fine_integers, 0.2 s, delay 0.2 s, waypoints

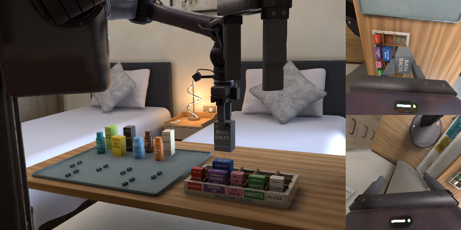R 290 -385 403, 0 0 -100, 0 100 0, 110. L 491 298 189, 0 1 -100, 63 78 0, 43. Base. Camera 105 -828 448, 19 96 -19, 98 -20 -4
29050,-38529,40336,1,-31385,-18,11000,49120,29834,18889,-10445,-29582,-107,4317,0,0,0

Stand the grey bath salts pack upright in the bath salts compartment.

28974,-38437,40406,-4,-31400,-16,11000,49517,27501,18499,-10431,-29613,-63,3948,-17,-58,-1
